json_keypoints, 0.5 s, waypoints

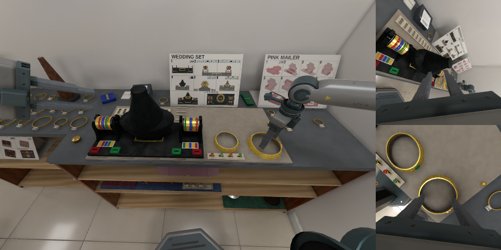R 476 -411 55, 0 0 -100, 53 -85 0, 88. L 517 256 299, 45 -71 -54, 29 -46 84, 40. Base. Head -6 46. Camera 134 -9 551, 69 -8 -72, -11 -99 0
{"right": {"points": [476.2, -410.9, 175.4, 447.3, -364.8, 55.6, 504.6, -456.6, 55.3]}, "left": {"points": [463.0, 340.9, 364.7, 525.8, 242.2, 324.7, 508.2, 269.6, 274.3]}, "base": [0.0, 0.0, 0.000], "head": [-0.108, 0.799]}

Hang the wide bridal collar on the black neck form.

{"right": {"points": [477.6, -407.7, 170.8, 448.7, -361.5, 50.9, 506.0, -453.4, 50.6]}, "left": {"points": [463.0, 340.6, 364.7, 525.9, 241.8, 324.8, 508.3, 269.2, 274.4]}, "base": [-0.1, 0.1, 0.001]}
